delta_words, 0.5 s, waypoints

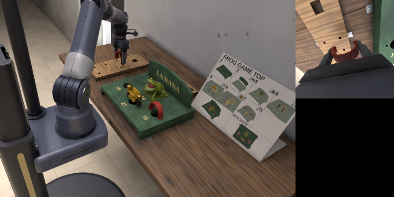R -103 729 1329, 1 100 1, 55 0 -83, 77. Base. Camera 832, 4 60 80, 100 -7 0

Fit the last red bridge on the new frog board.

R right 46 up 17 near 159 tipaway 0 close 10 B500500500
